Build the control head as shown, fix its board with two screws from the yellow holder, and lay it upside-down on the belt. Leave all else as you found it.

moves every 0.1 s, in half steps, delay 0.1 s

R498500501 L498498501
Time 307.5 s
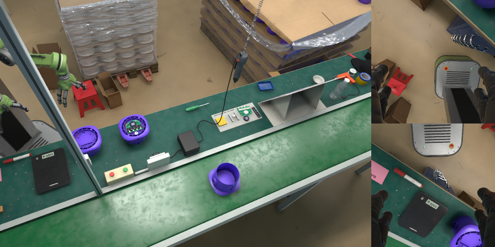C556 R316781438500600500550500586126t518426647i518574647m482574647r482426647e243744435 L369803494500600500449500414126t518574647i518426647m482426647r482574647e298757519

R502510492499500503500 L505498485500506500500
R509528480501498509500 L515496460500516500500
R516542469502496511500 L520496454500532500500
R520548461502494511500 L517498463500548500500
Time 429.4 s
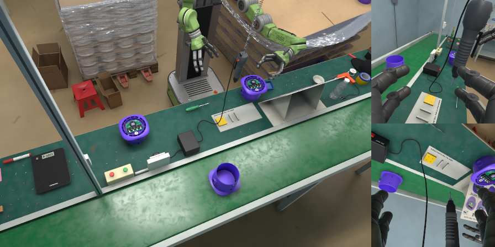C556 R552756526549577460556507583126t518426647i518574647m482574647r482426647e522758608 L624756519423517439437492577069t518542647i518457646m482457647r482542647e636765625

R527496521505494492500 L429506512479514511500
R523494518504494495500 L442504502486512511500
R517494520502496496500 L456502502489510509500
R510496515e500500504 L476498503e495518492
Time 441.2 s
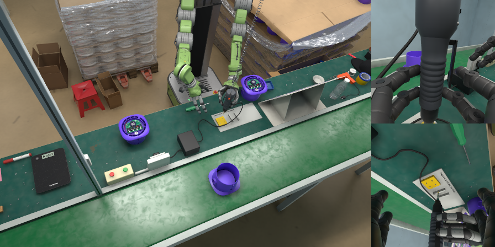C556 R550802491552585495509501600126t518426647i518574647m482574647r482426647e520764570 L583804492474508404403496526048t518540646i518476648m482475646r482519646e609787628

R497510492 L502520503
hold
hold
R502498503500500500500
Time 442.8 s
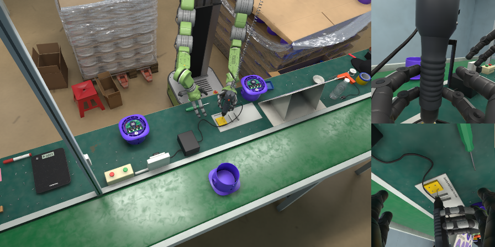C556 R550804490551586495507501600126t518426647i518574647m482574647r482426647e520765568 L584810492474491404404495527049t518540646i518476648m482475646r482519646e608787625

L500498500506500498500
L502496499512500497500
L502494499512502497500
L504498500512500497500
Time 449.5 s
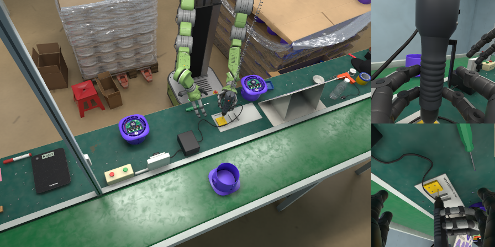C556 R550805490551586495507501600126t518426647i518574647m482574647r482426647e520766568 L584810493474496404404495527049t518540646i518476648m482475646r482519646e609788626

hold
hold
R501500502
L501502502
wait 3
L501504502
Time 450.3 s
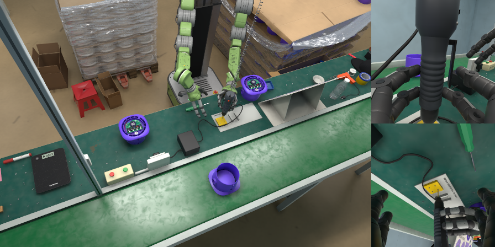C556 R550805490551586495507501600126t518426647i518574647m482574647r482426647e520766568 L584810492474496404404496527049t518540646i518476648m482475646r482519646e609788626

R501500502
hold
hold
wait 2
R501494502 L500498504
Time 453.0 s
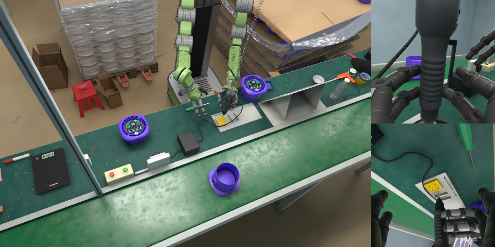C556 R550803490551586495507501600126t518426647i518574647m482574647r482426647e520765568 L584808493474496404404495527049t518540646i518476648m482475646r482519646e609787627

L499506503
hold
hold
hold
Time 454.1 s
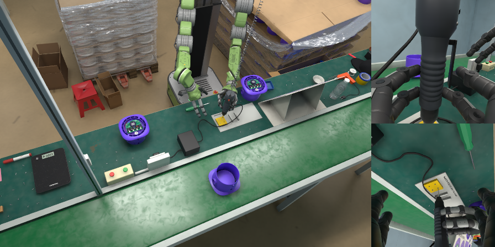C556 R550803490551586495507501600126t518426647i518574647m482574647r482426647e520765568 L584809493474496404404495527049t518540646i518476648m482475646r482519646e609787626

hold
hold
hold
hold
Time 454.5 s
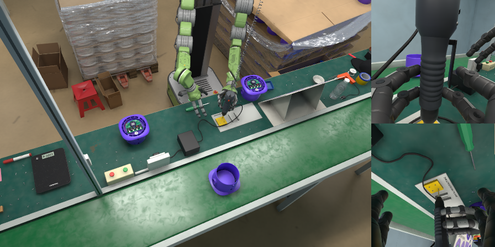C556 R550804489551586495507501600126t518426647i518574647m482574647r482426647e520766568 L584810493474496404404495527049t518540646i518476648m482475646r482519646e609787626

hold
R499500503 L501502502
hold
hold
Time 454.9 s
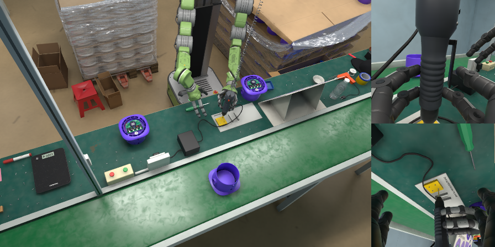C556 R549804490551586495507501600126t518426647i518574647m482574647r482426647e520766568 L584810493474496404404495527049t518540646i518476648m482475646r482519646e609787626

R502498503
hold
hold
hold
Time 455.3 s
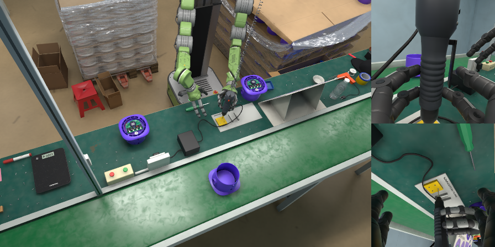C556 R550804490551586495507501600126t518426647i518574647m482574647r482426647e520766568 L584810493474496404404495527049t518540646i518476648m482475646r482519646e609787626

hold
R501500502
L501502502
hold
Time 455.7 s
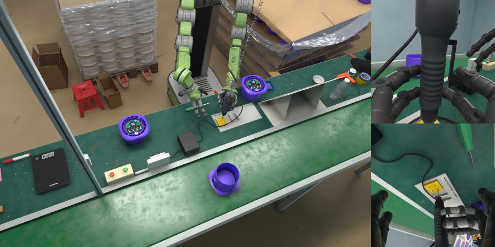C556 R550804490551586495507501600126t518426647i518574647m482574647r482426647e520766568 L584810493474496404404495527049t518540646i518476648m482475646r482519646e609787626

hold
L501500502
R501492502 L501496502
R501486502e501488497 L501490502e500490496
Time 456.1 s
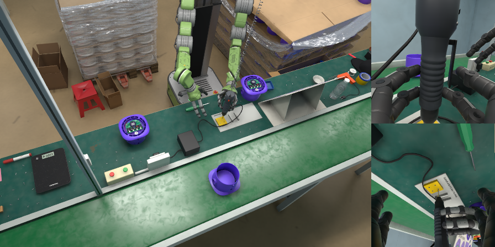C556 R550804490551586495507501600126t518426647i518574647m482574647r482426647e520766568 L584810493474496404404495527049t518540646i518476648m482475646r482519646e609787626

R499486503e501486497 L501488502e500486496
hold
hold
hold
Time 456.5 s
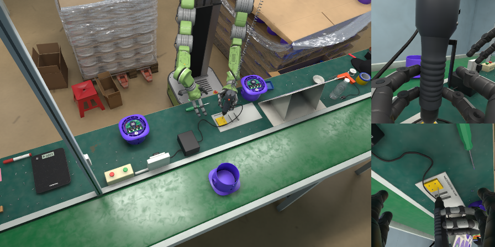C556 R549802490551586495507501600126t518426647i518574647m482574647r482426647e520764568 L584808493474496404404496527049t518540646i518476648m482475646r482519646e609786626

hold
L501498502
L501494502
R502498503 L501490502
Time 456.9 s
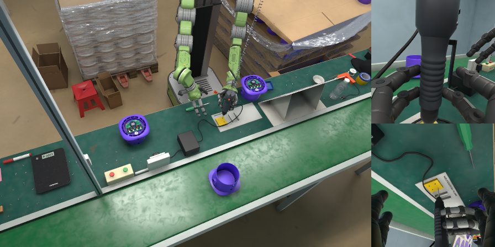C556 R549803490551586495507501600126t518426647i518574647m482574647r482426647e520764568 L584808493474496404404495527049t518540646i518476648m482475646r482519646e609786626

L499488503
L501486502
L501488502
L501492502
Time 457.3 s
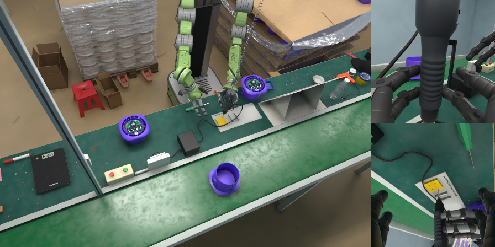C556 R550803490551586495507501600126t518426647i518574647m482574647r482426647e520764568 L584805493474496404404495527049t518540646i518476648m482475646r482519646e609787627

hold
hold
hold
R508492516500498500500 L499478503
R515486531499496498500 L498454501
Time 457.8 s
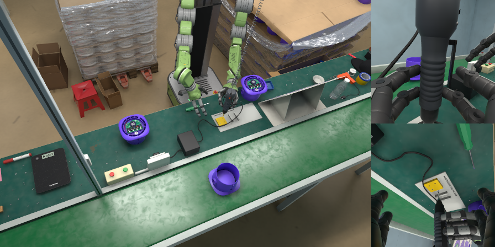C556 R550802490551586495507501600126t518426647i518574647m482574647r482426647e520765569 L584804493474496404404495527049t518540646i518476648m482475646r482519646e609787628

R518484539499496498500 L500436500
R516484540501496497500 L502430503
R519482540501494497500 L504426507500498500500
R522480545501494497500 L508426512500494500500
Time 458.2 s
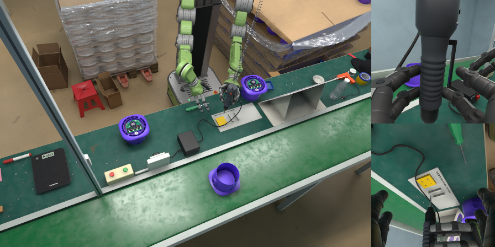C556 R553799498552585496504502600126t518426647i518574647m482574647r482426647e521769574 L584791493474496404404496526049t518540646i518476648m482475646r482519646e609786630

R522480550502494499500 L518438529498486501500
R523480552501492497500 L532460553496474500500
R524478553502492496500e503506512 L539480568493468500500e499482565
R524478553502494496500e504506507 L542490570493466500500e500502564
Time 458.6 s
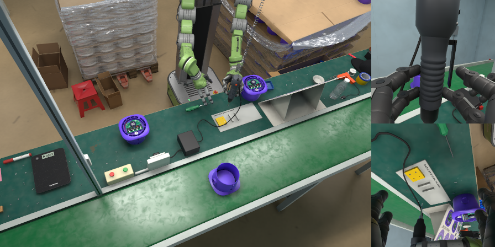C556 R558795508554584499499502600126t518426647i518574647m482574647r482426647e523772581 L589780501488494401401496513049t518540646i518476648m482475646r482519646e609779641

R525478550501494497500e504508510 L543498567496464500500e501510557
R525480550501494497500 L543500567496462500500
R524480553501494497500 L544500569494464499500
R524480553501492497500 L544498569493464500500
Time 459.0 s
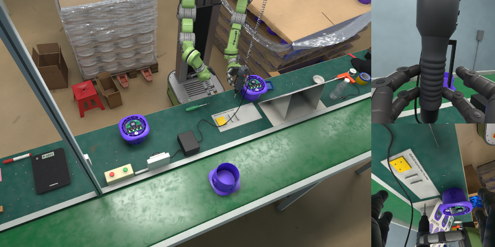C556 R563790519556583502495501600126t518426647i518574647m482574647r482426647e525774587 L600780515514491401401496486048t518540646i518476648m482475646r482519646e610780653

R525478550501492497500 L544498569494464502500
R523480547502494496500 L544500569494462502500
R521482544502494496500 L545500566493462500500
R519484540501494497500 L545500566494464499500
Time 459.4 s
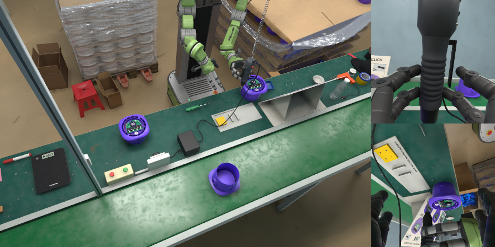C556 R569786530557582504490501600126t518426647i518574647m482574647r482426647e526772594 L610779530539487409408494461048t518540646i518476648m482475645r482519646e611781661

R518484539501494497500 L545500566494464502500
R518484536501494497500 L545502566494464502500
R515486531 L540506560494466502500
R513488527 L535514551496470500500
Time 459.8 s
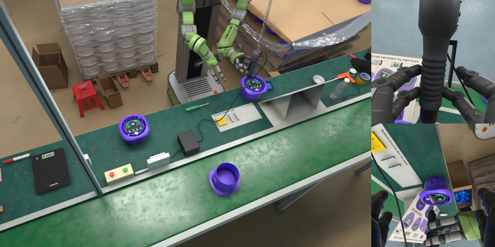C556 R572783537559581507487502599126t518426647i518574647m482574647r482426647e526770600 L620779544561483422421493440047t518540646i518477648m482475645r482519646e612782664

R511490524501496497500 L524520534496480500500
R510492522 L511526517497490502500
R508494516 L504522507
L501510502
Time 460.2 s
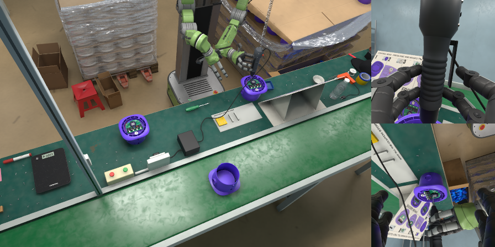C556 R574781542559580508485502599126t518426647i518574647m482574647r482426647e527770602 L624783550569482430428492431047t518540646i518477648m482476645r482519646e612783664

hold
hold
Li500499500
Li500485500
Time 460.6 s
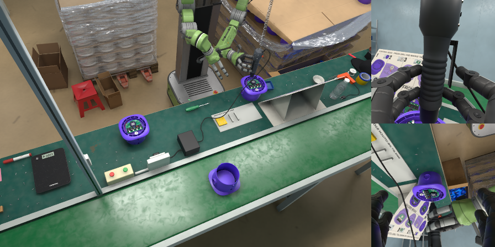C556 R575781542559580508485501599126t518426647i518574647m482574647r482426647e527769603 L624785550570482430429492430048t518540646i518477648m482475645r482519646e612783663

hold
Li500486500
Li500494500
Li500501500
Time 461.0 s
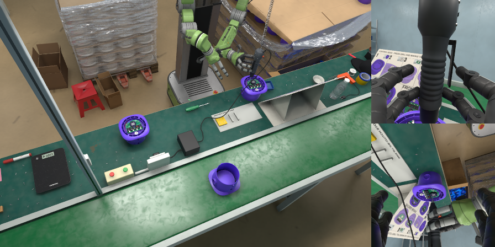C556 R575781542559580508485501599126t518426647i518574647m482574647r482426647e527769603 L624785550570482430429492431063t518540646i518462649m482475645r482519646e612783663

hold
hold
hold
hold
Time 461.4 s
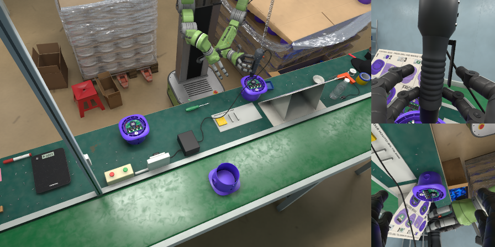C556 R575781542559580508485501599126t518426647i518574647m482574647r482426647e527769603 L624785550570482430429492431060t518540646i518464649m482475645r482519646e612783663

hold
hold
hold
Lt500481500i500517498
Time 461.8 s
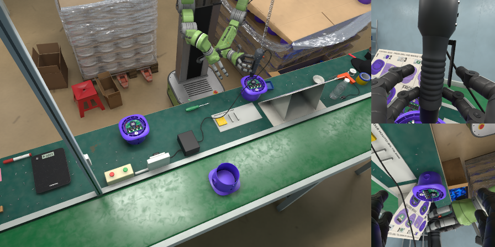C556 R575781542559580508485501599126t518426647i518574647m482574647r482426647e527769603 L624785550570482430429492431060t518540646i518464649m482475645r482519646e612783663

Lt500481502
Lt500481502
Lt501482501i500510499
Lt501480500i500516497
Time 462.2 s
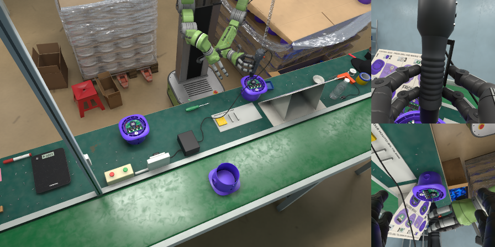C556 R575781542559580508485501599126t518426647i518574647m482574647r482426647e527769603 L624785550570482430429492431037t518527650i518474648m482475645r482519646e612783663

Lt501477497i500516496
Lt500479496r500452466
hold
hold
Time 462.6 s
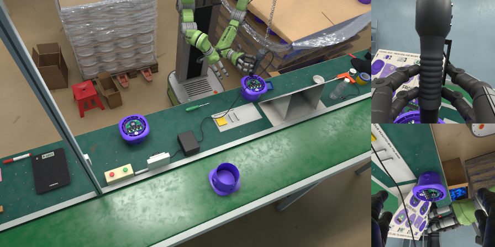C556 R575781542559580508485501599126t518426647i518574647m482574647r482426647e527769603 L624785550570482430428492431036t519526652i518474649m482474645r482518646e612783663

hold
hold
hold
hold
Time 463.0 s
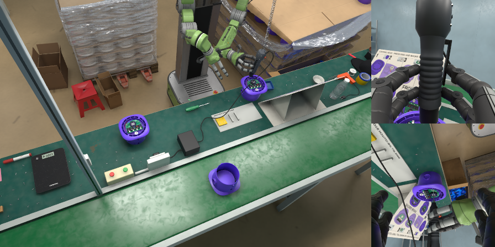C556 R575781542559580508485501599126t518426647i518574647m482574647r482426647e527769603 L624785550570482430428492431036t519526652i518474649m482474645r482518646e612783663

hold
hold
hold
hold
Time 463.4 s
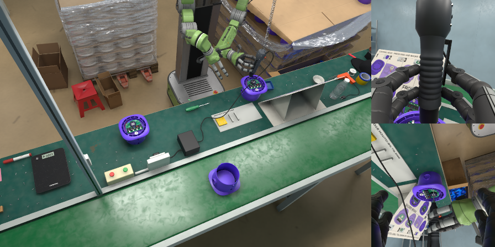C556 R575781542559580508485501599126t518426647i518574647m482574647r482426647e527769603 L624785550570482430428492431036t519526652i518474649m482474645r482518646e612783663

hold
hold
hold
hold
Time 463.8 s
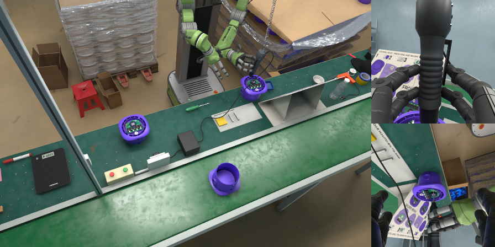C556 R575781542559580508485501599126t518426647i518574647m482574647r482426647e527769603 L624785550570482430428492431036t519526652i518474649m482474645r482518646e612783663

hold
hold
hold
hold
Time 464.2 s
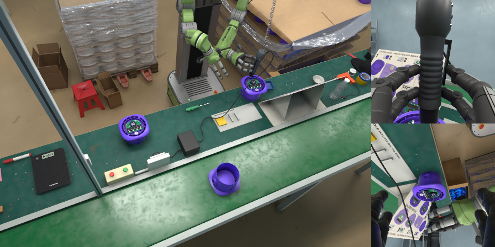C556 R575781542559580508485501599126t518426647i518574647m482574647r482426647e527769603 L624785550570482430428492431036t519526652i518474649m482474645r482518646e612783663

hold
hold
hold
hold
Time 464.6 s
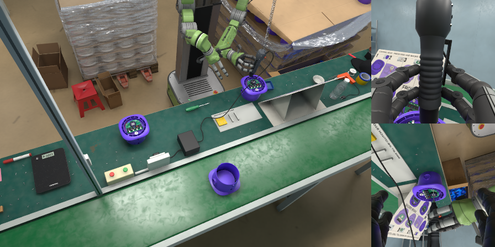C556 R575781542559580508485501599126t518426647i518574647m482574647r482426647e527769603 L624785550570482430428492431036t519526652i518474649m482474645r482518646e612783663

hold
hold
hold
hold
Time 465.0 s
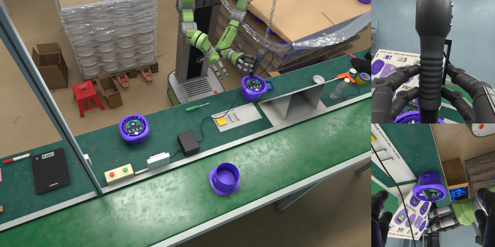C556 R575781542559580508485501599126t518426647i518574647m482574647r482426647e527769603 L624785550570482430428492431036t519526652i518474649m482474645r482518646e612783663

hold
hold
hold
hold
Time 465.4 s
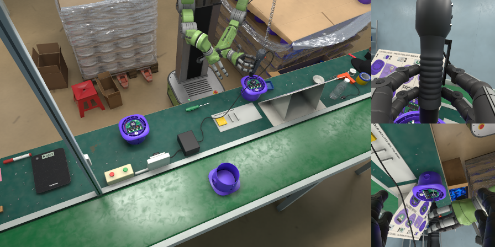C556 R575781542559580508485501599126t518426647i518574647m482574647r482426647e527769603 L624785550570482430428492431036t519526652i518474649m482474645r482518646e612783663

hold
hold
hold
hold
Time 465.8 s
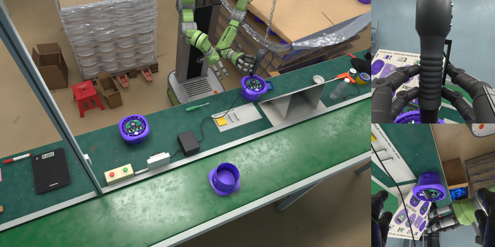C556 R575781542559580508485501599126t518426647i518574647m482574647r482426647e527769603 L624785550570482430428492431036t519526652i518474649m482474645r482518646e612783663

hold
hold
hold
hold
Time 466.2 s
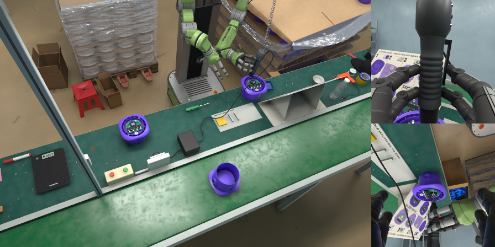C556 R575781542559580508485501599126t518426647i518574647m482574647r482426647e527769603 L624785550570482430428492431036t519526652i518474649m482474645r482518646e612783663

L500504504499500498500
L500508504500500496500
L502510503500500496500
L502508503500500496500
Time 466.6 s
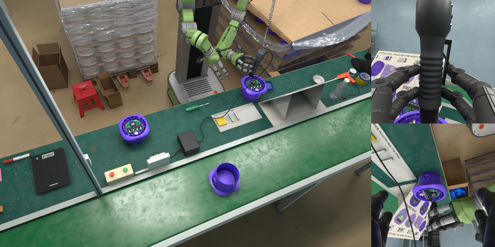C556 R575781542559580508485501599126t518426647i518574647m482574647r482426647e527769603 L624786550569480430428495431036t519526652i518474649m482474645r482518646e612784664

L499508503500500496500
L499508503498498497500
hold
L502502503498500501500
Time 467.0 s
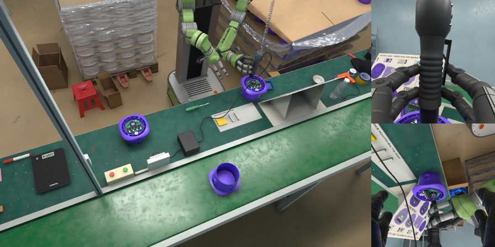C556 R575781542559580508485501599126t518426647i518574647m482574647r482426647e527769603 L624788550569478431429498430036t519526652i518474649m482474645r482518646e611784663

hold
hold
hold
hold
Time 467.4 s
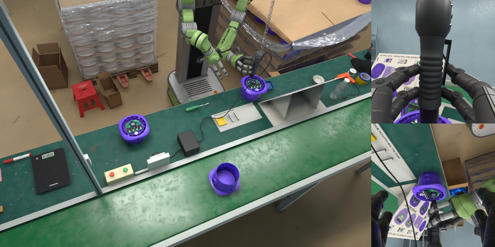C556 R575781542559580508485501599126t518426647i518574647m482574647r482426647e527769603 L624788550568478430428498430036t519526652i518474649m482474645r482518646e611784663

hold
hold
hold
hold
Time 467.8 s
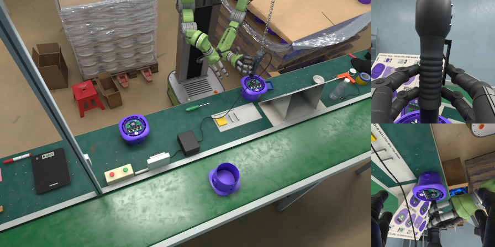C556 R575781542559580508485501599126t518426647i518574647m482574647r482426647e527769603 L624788550568478430428498430036t519526652i518474649m482474645r482518646e611784663

hold
hold
hold
hold
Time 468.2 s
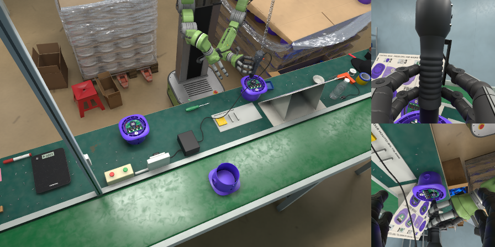C556 R575781542559580508485501599126t518426647i518574647m482574647r482426647e527769603 L624788550568478430428498430036t519526652i518474649m482474645r482518646e611784663

hold
hold
hold
hold
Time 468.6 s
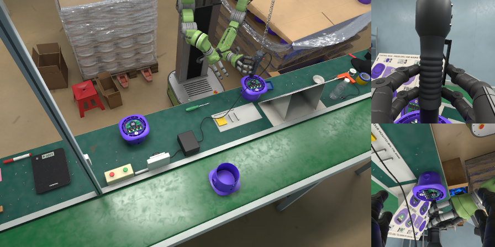C556 R575781542559580508485501599126t518426647i518574647m482574647r482426647e527769603 L624788550568478430428498430036t519526652i518474649m482474645r482518646e611784663

hold
hold
hold
hold
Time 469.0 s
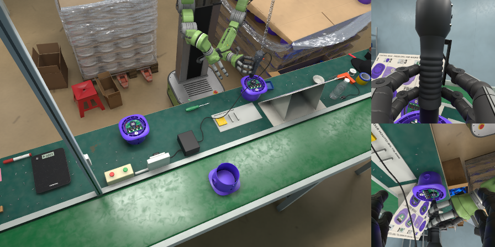C556 R575781542559580508485501599126t518426647i518574647m482574647r482426647e527769603 L624788550568478430428498430036t519526652i518474649m482474645r482518646e611784663

hold
hold
hold
hold
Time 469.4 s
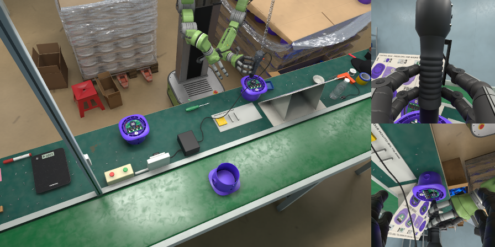C556 R575781542559580508485501599126t518426647i518574647m482574647r482426647e527769603 L624788550568478430428498430036t519526652i518474649m482474645r482518646e611784663

hold
hold
hold
hold
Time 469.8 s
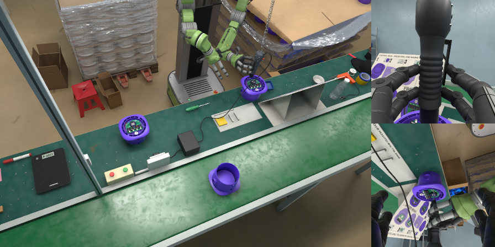C556 R575781542559580508485501599126t518426647i518574647m482574647r482426647e527769603 L624788550568478430428498430036t519526652i518474649m482474645r482518646e611784663

hold
L499500503
L501500502
hold
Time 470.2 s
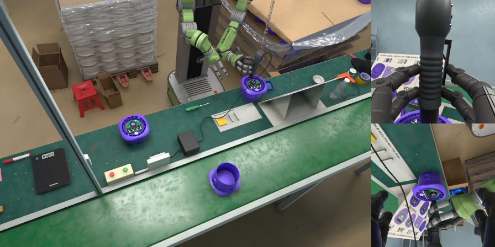C556 R575781542559580508485501599126t518426647i518574647m482574647r482426647e527769603 L624788550568478430428498430036t519526652i518474649m482474645r482518646e611784663

hold
hold
hold
hold
